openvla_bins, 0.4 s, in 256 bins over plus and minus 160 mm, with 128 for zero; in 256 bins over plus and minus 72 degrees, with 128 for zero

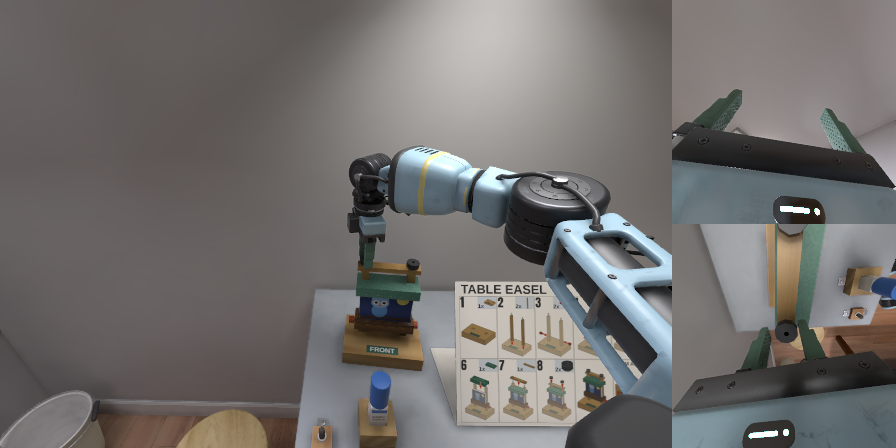R 71 79 671, -1 89 46, 14 46 -88, 39. L -482 -240 202, -4 -43 90, -75 61 26, 110. Base. Camera 656, 0 -89 -46

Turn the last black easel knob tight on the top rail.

128 128 128 128 52 87 91 128 128 128 128 128 128 255 128 128 128
